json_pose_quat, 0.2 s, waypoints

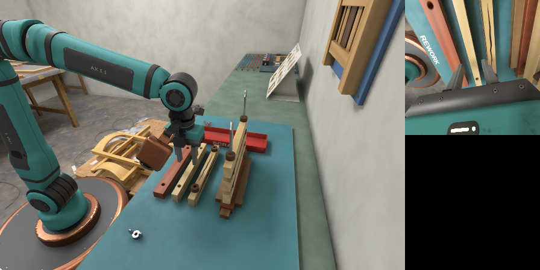R 649 132 866, 0 0 -100, 100 4 0, 41. Camera 889 -302 1270, -33 78 -54, 93 36 -4
{"arm": {"position": [0.649, 0.132, 0.866], "rotation": [0.001, 0.693, 0.721, 0.001], "gripper": 0.041}}

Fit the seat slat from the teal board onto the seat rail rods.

{"arm": {"position": [0.649, 0.133, 0.819]}}
